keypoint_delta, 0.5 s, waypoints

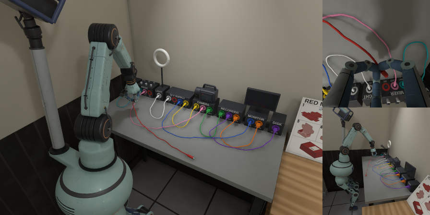R -202 698 1164, 4 99 16, -37 -13 92, 0, tips 0 -1 131, 10 8 131, -8 5 131. Base. Camera 786, -2 54 84, 100 4 0

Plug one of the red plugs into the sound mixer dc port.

R511510575507501493524494520t500517485i479486479m521487480 B500500500
